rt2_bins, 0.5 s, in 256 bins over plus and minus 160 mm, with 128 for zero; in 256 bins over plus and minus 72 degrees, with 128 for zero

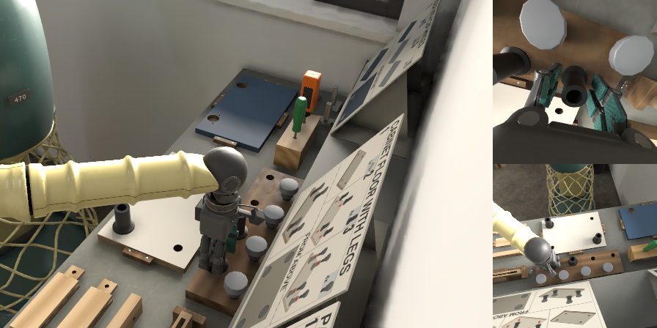R 847 14 62, 0 0 -100, 27 -96 0, 54. Camera 1275 -552 894, -43 64 -63, 79 61 9

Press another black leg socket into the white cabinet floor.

0 128 128 122 128 128 128 254
